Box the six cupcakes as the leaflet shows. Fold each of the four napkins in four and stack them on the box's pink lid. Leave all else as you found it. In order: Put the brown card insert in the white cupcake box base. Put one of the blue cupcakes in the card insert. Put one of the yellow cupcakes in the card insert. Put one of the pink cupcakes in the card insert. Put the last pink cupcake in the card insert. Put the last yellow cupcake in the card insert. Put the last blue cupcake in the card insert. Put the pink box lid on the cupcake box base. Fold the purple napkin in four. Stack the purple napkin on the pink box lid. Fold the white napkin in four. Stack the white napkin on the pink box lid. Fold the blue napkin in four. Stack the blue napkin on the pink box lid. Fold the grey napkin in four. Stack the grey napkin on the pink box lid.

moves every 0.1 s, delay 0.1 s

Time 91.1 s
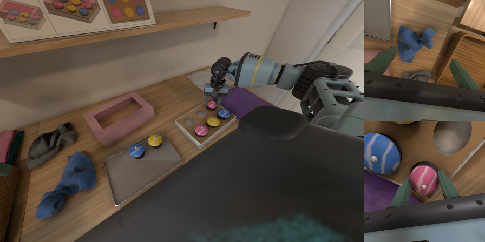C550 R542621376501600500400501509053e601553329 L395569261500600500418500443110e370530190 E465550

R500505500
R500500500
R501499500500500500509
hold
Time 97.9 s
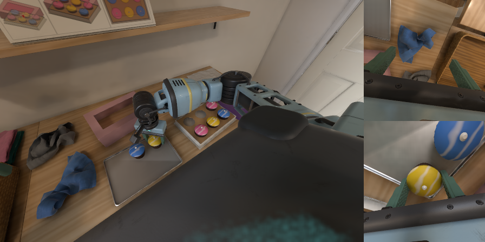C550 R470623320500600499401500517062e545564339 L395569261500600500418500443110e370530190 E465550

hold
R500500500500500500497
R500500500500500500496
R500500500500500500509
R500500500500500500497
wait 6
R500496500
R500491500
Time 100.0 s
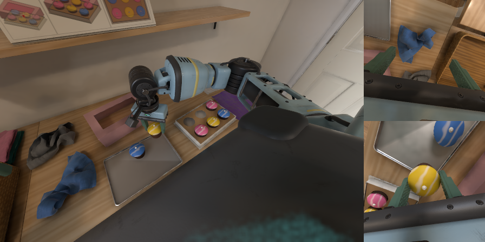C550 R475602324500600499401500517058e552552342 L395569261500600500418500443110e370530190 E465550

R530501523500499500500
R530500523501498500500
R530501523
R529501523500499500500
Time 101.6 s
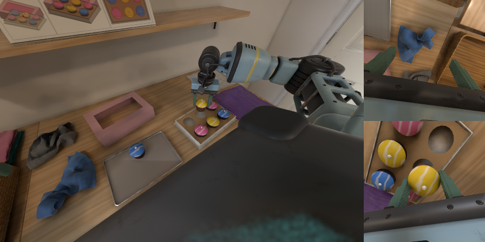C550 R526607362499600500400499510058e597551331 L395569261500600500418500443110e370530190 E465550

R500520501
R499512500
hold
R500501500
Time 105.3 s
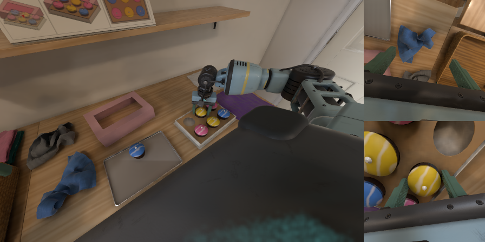C550 R526623363500600500400500510082e595556332 L395569261500600500418500443110e370530190 E465550

hold
hold
R500495500
R500488500
R500478500
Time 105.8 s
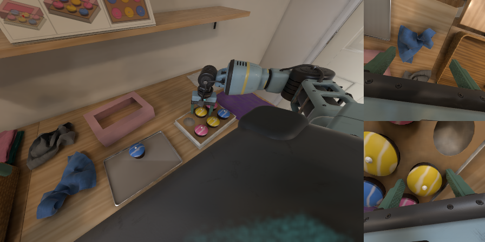C550 R526622363500600500400500510084e596555332 L395569261500600500418500443110e370530190 E465550

R499470499
R492466494
R484469487
R474481480
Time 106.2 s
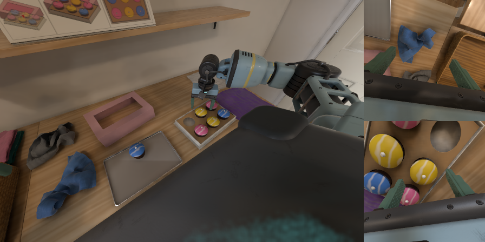C550 R523609362499600501400499510084e594552333 L395569261500600500418500443110e370530190 E465550

R467494474500501499497
R463500472
R463501473499501500500e471502511
R464501472499502501500
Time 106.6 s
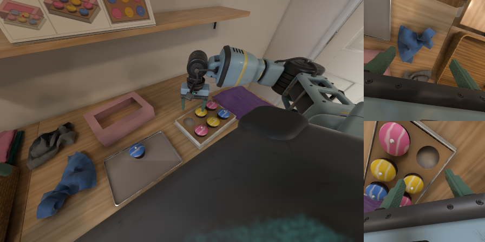C550 R509606350500600501401500511081e583553337 L395569261500600500418500443110e370530190 E465550

R464501472
R463501472500501500500
R463501472
R463501472500501500500
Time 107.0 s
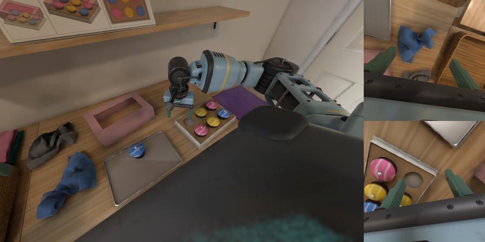C550 R493606338500600500401500513081e568555341 L395569261500600500418500443110e370530190 E465550

R464501472
R464501472499501500500
R464501472e459500499
R464501472500501500500
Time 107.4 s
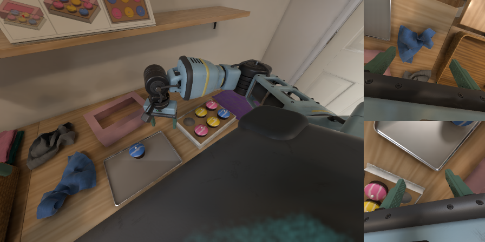C550 R477606326501600500401501515081e550556341 L395569261500600500418500443110e370530190 E465550

R463500472500502500500
R463500472
R465501473500501501500
R471505478
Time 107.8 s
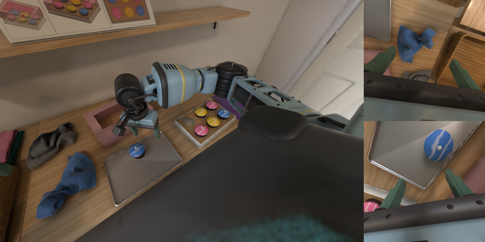C550 R461607314501600500401501517081e531557338 L395569261500600500418500443110e370530190 E465550

R477510483500501500500
R488512491
R496511497
R500506500
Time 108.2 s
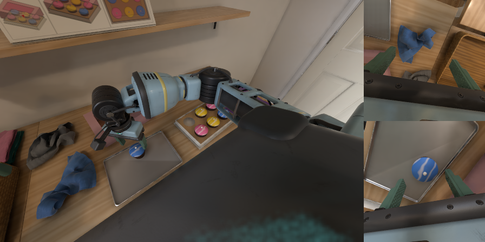C550 R453611308501600500402501518081e524559335 L395569261500600500418500443110e371530190 E465550

hold
hold
hold
R500502500
R500505500
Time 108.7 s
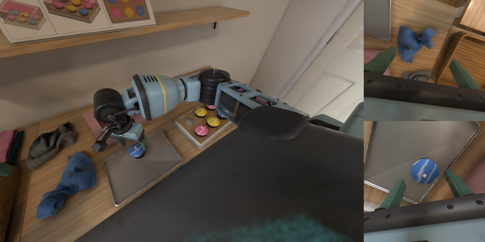C550 R453612308500600500402500518081e525560335 L395569261500600500418500443110e370530190 E465550

R500509501
R500512501
R500515500
R500516500
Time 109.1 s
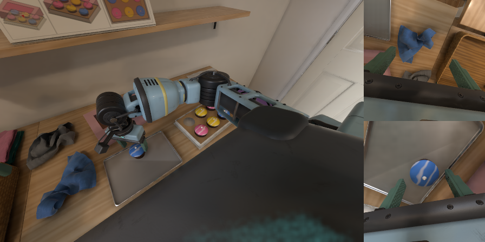C550 R453616308501600500402501518081e525562334 L395569261500600500418500443110e370530190 E465550

R499515500
R500513500
R500509500
R500506500
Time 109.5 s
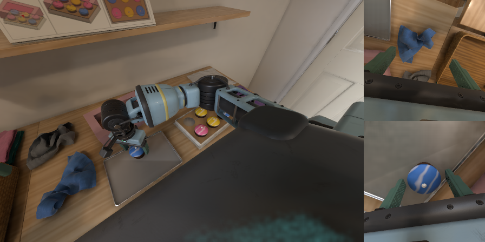C550 R453622308501600500402501518081e525565334 L395569261500600500418500443110e370530190 E465550

hold
hold
hold
R500499500500500500497
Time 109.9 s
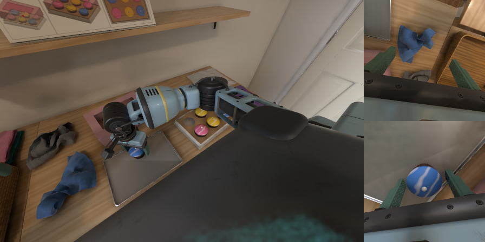C550 R452623308500600500402500518081e525565334 L395569261500600500418500443110e370530190 E465550

R500500500500500500496
hold
R500500500500500500497
hold
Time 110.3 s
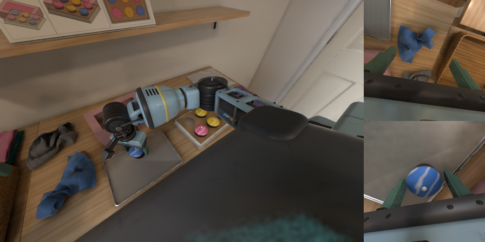C550 R452623308500600500402500518074e525565333 L395569261500600500418500443110e370530190 E465550

R500500500500500500497
hold
R500500500500500500497
hold
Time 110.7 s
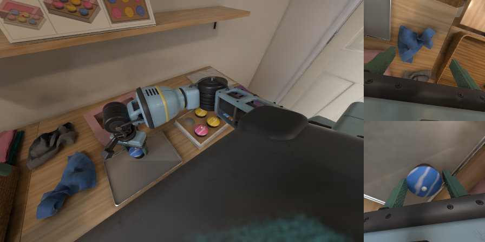C550 R452623308500600500402500518068e525565334 L395569261500600500418500443110e370530190 E465550

R500500500500500500497
hold
R500500500500500500497
hold
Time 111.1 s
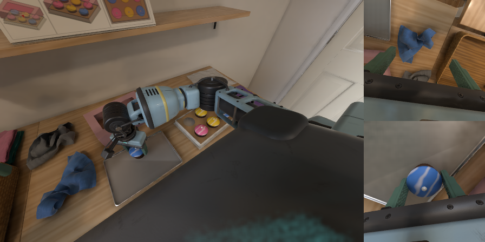C550 R452623308500600500402500518063e525565334 L395569261500600500418500443110e370530190 E465550

hold
hold
hold
R500500500500500500497
R500500500500500500496
R500500500500500500509
R500500500500500500497
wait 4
R500496500
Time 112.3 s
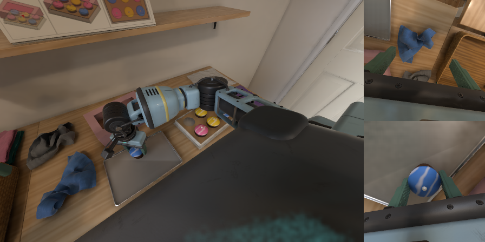C550 R452623308500600500402500518058e525565334 L395569261500600500418500443110e370530190 E465550

R500490500
R500481500
R500474500
R500468500
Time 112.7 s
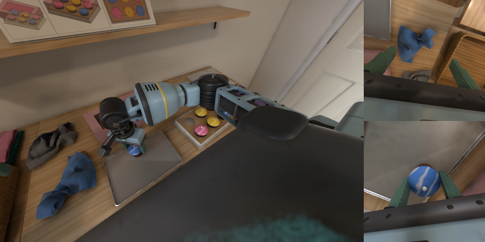C550 R452616308500600500402500518058e525562334 L395569261500600500418500443110e370530190 E465550

R502465501
R509469507500499500500
R518476513
R525488518500499500500
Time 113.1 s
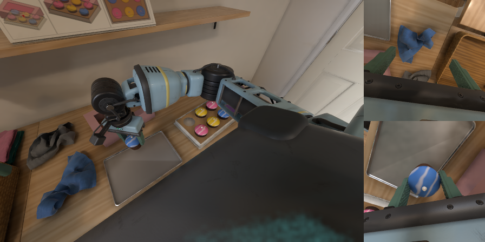C550 R456603311500600500401500517058e529555337 L395569261500600500418500443110e370530190 E465550

R529497521500499500500
R530501523500499500500
R530500523500498500500
R531500522
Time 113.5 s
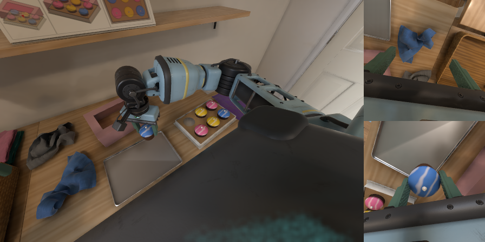C550 R469602320500600500401500515058e543555341 L395569261500600500418500443110e370530190 E465550

R531500522
R530501523500499500500
R530501522500498500500
R531501522
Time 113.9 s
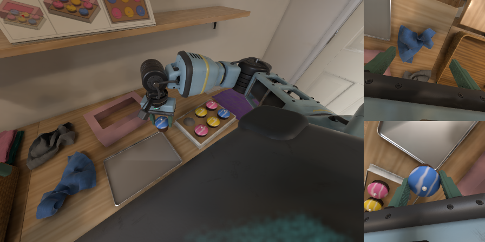C550 R483602330499600500401499513058e559555342 L395569261500600500418500443110e370530190 E465550

R531500522500499499500
R530500523500498499500
R530500523e531494495
R530500523500499500500
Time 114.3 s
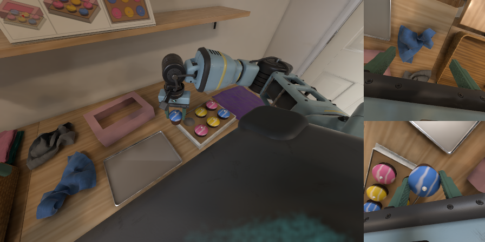C550 R496602340500600500401500511058e573553340 L395569261500600500418500443110e370530190 E465550

R530501522500499500500
R528508520500499500500
R524514518
R514521511
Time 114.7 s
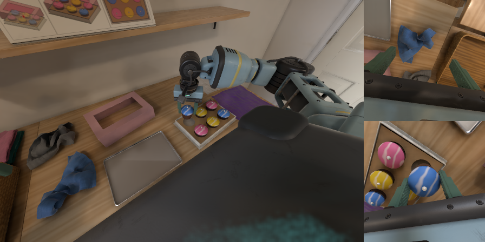C550 R508606349500600499400500509058e585553337 L395569261500600500418500443110e370530190 E465550

R505524504
R500520500
R500512500
R500505500
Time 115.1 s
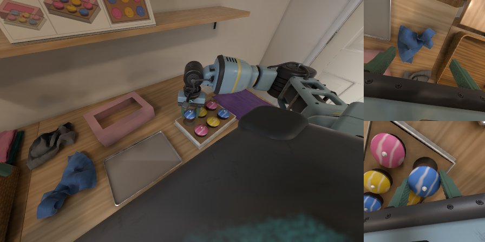C550 R510614350500600500400500509058e586556336 L395569261500600500418500443110e370530190 E465550

hold
hold
R500500500500499500500
hold
R500501500
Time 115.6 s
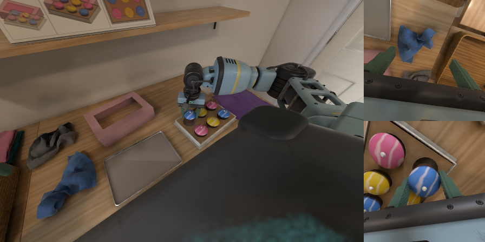C550 R510615350500600500400500508058e586557336 L395569261500600500418500443110e370530190 E465550

R499502500
R499503499
R499504499
R499505500
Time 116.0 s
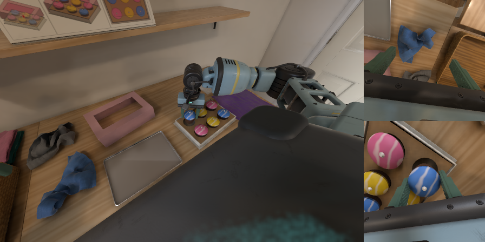C550 R509616350500600500400500508058e585557336 L395569261500600500418500443110e370530190 E465550

R499505500
R500505500
R500505500
R500504500
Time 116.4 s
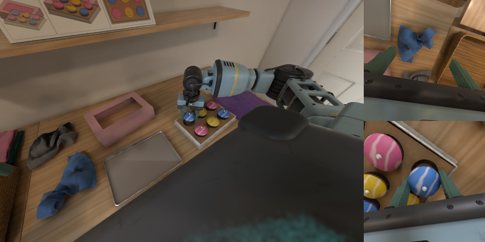C550 R509618350500600500400500509058e585558336 L395569261500600500418500443110e370530190 E465550

R500504500
R500505500
R500505500
R500505500
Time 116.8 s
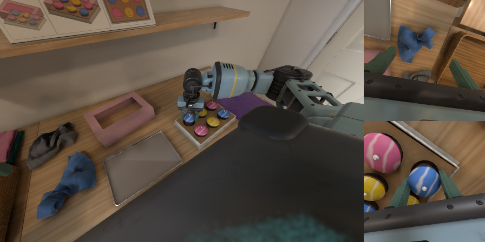C550 R509620350500600500400500508058e585559336 L395569261500600500418500443110e370530190 E465550

R500505499
R500505499
R500504500
R500504501
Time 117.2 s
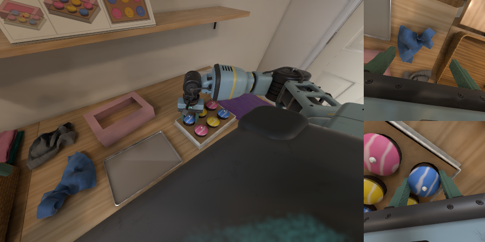C550 R509623349500600500400500508058e585560336 L395569261500600500418500443110e370530190 E465550

hold
R500501500
hold
hold
R500500500500500500527
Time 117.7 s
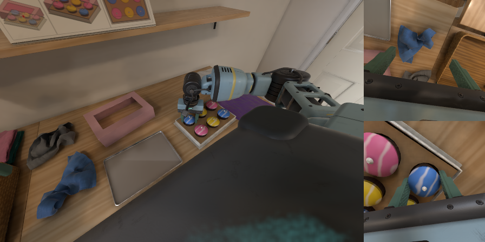C550 R509623350500600500400500508058e585560336 L395569261500600500418500443110e370530190 E465550

hold
hold
hold
hold
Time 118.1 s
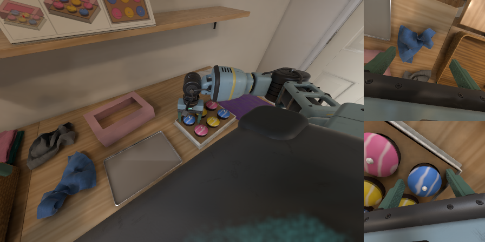C550 R509623350500600500400500508085e585560336 L395569261500600500418500443110e370530190 E465550

hold
R500496500
R500490500
R500480500
R500472499e501487502
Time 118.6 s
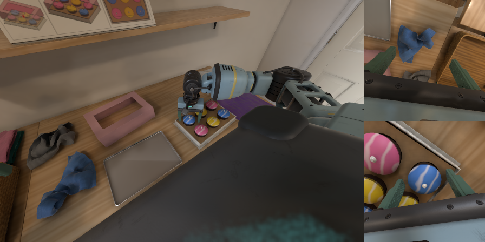C550 R509619350500600500400500509085e585558336 L395569261500600500418500443110e370530190 E465550

R500465497e502484502
R502461494500500500526
R504462487
R505465480
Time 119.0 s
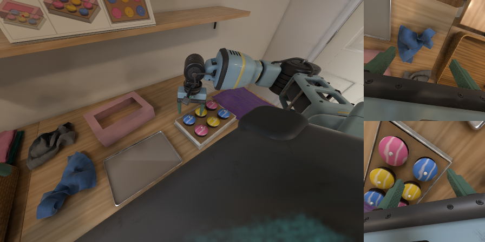C550 R510603347500600500400500509102e587552336 L395569261500600500418500443110e370530190 E465550

R506468476
R507470474
R506474475
R505478479
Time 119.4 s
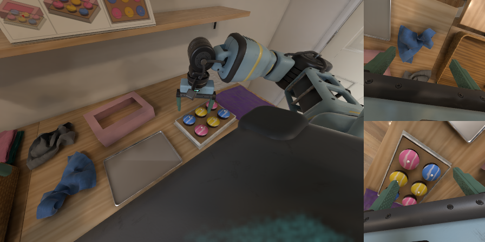C550 R513589336500600500400500509110e589547335 L395569261500600500418500443110e370530190 E465550

R504484486
R502491491
R501496496
hold
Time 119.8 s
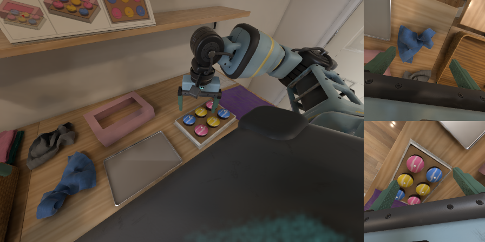C550 R514584331500600500400500509110e589546335 L395569261500600500418500443110e370530190 E465550

hold
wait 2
R498500498
R496501496498500501500
R494501494497500503500e501499500
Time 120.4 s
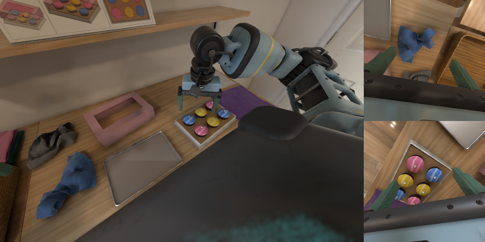C550 R513584331500600499400500509110e589546335 L395569261500600500418500443110e370530190 E465550

R492501492496500504500e502499500
R490500490494501505500e500499500
R488500488492501507500e501500499
R486500485492501508500e501501499
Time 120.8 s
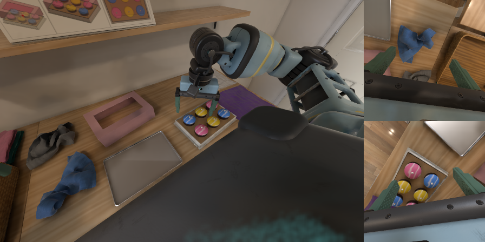C550 R509584327493599492401493510110e589545335 L395569261500600500418500443110e370530190 E465550

R484499482490501508500e500502500
R481497481489502509500e500502500
R480495479488503510500e500502500
R478492477486504511500e501502500
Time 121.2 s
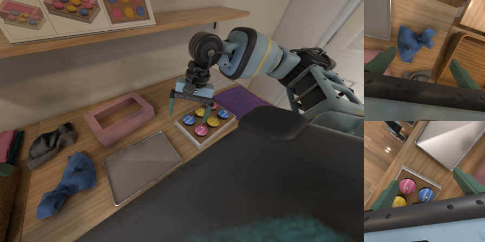C550 R502584319479595477403482514110e589546336 L395569261500600500418500443110e370530190 E465550

R477489477484504512500e501503500
R476485477483505513500e501502499
R475483477482507512500e501503500
R474479479481508512500e500503500
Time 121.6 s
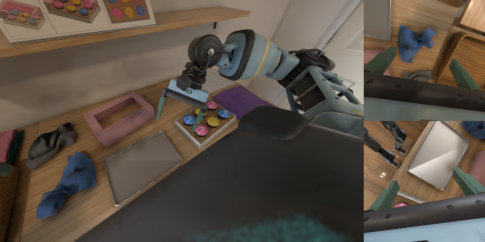C550 R492578309461582458409470527110e589547336 L395569261500600500418500443110e370530190 E465550

R473475481479509513500e500503500
R473471484478510513500e501503499
R473469488477512513500e502504499
R473465494476513512500e501503500
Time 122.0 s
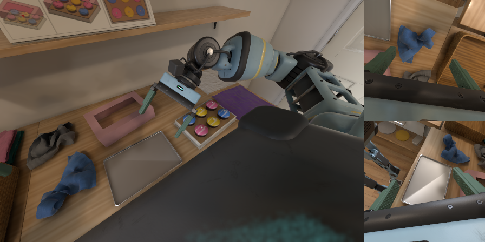C550 R479567301440556443421467551110e589549336 L395569261500600500418500443110e370530190 E465550

R475466500475514511500e500505500
R475464506474516511500e501504500
R476464513473518510500e501504499
R478467521473519508500e500505499
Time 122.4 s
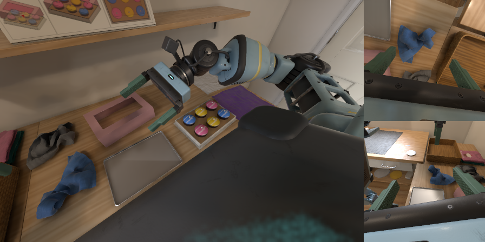C550 R468551302420523445441480578110e589550335 L395569261500600500418500443110e370530190 E465550

R480470529472520508500e500504499
R483477535471521506500e500505500
R486482541472522505500e500505500
R489487545472522504500
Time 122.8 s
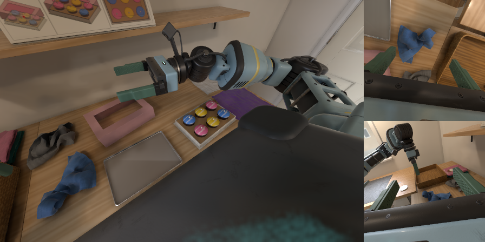C550 R460540316405495469468513594110e589551335 L395569261500600500418500443110e370530190 E465550

R492495548471523502500
R495502549471523500500
R497509547471522498500e497502501
R500514543470522497500e494504501
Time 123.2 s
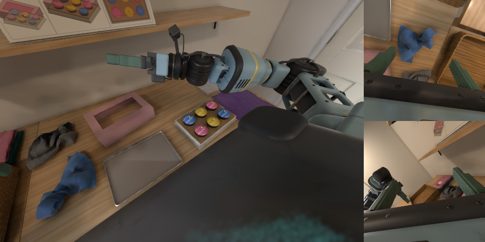C550 R457538337401488507500553585110e588553335 L395569261500600500418500443110e370530190 E465550

R502521539470522495500e493502502
R503525533469520494500e491499504
R504529525468518493500e490498505
R506531517469517492500
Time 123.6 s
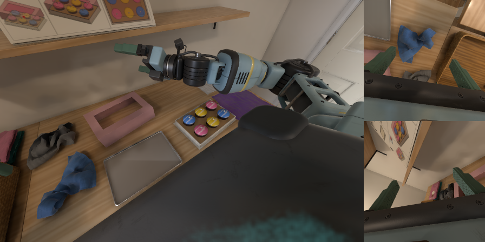C550 R458548352408507539527584548110e584553337 L395569261500600500418500443110e370530190 E465550

R508532509470515490500
R509533503471514489500
R511533498473513488500
R513532492474512488500
